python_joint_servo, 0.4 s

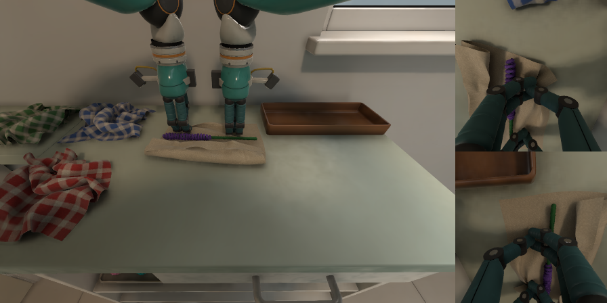R joints 83 20 -80 57 82 -76 -125, 536 -16 815, 2 0 -100, -100 1 -2, 0, tips 0 -2 142, 12 3 145, -12 4 145. L joints 86 33 -90 65 -88 69 49, 543 106 815, 1 1 -100, 100 -1 1, 0, tips 0 -1 140, 12 0 143, -12 -1 143. Torso joints 486. Base. Head 0 42. Camera 191 0 1050, 74 0 -67, 0 -100 0
right.servo_j([1.453, 0.346, -1.393, 1.002, 1.436, -1.325, -2.175])
right.gripper.move(0.000)
right.move_thumb(0.000, -0.002, 0.142)
right.move_index(0.012, 0.003, 0.145)
right.move_middle(-0.012, 0.004, 0.145)
left.servo_j([1.499, 0.569, -1.578, 1.138, -1.529, 1.211, 0.857])
left.gripper.move(0.000)
left.move_thumb(0.000, -0.001, 0.140)
left.move_index(0.012, 0.000, 0.143)
left.move_middle(-0.012, -0.001, 0.143)
torso.move(0.486)
base.move(0.000, 0.000, 0.000)
head.move(-0.002, 0.733)

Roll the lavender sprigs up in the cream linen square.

right.servo_j([1.454, 0.345, -1.393, 0.999, 1.437, -1.325, -2.177])
right.move_thumb(0.000, -0.003, 0.145)
right.move_index(0.012, 0.001, 0.146)
right.move_middle(-0.012, 0.001, 0.146)
left.servo_j([1.498, 0.563, -1.576, 1.123, -1.522, 1.216, 0.845])
left.move_thumb(0.000, -0.013, 0.132)
left.move_index(0.012, 0.011, 0.137)
left.move_middle(-0.012, 0.011, 0.137)
